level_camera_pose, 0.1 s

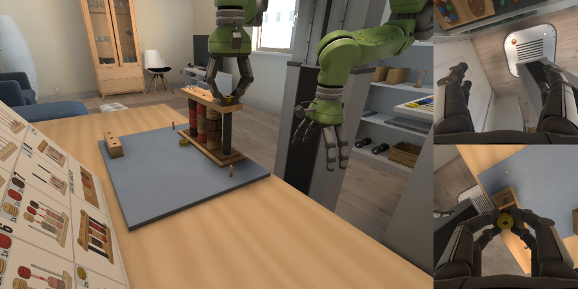R 27 131 547, 0 100 0, -99 0 -15, 17, tips 18 -16 147, 18 16 147, -18 17 147, -18 -16 147. L 274 287 556, 0 100 0, -28 0 96, 126, tips 18 74 147, 18 -74 147, -18 -74 147, -18 74 147. Base. Camera 1095, 0 43 90, 100 0 0
R507533387500600500401500485017t500500500i500500500m500500500r500500500 L569572389500600500472500596126t500500500i500500500m500500500r500500500 B500500500

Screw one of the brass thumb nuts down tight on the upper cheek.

R507533387499600500401500484017m500501500
